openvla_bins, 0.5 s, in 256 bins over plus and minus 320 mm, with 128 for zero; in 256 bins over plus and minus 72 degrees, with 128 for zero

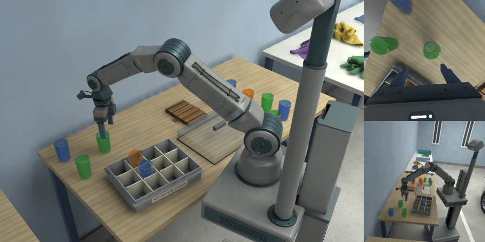R -298 30 1542, 1 81 59, 15 -59 80, 84. Base. Camera 1076, -1 -81 -59

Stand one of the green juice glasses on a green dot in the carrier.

117 129 141 128 128 128 194 128 128 128
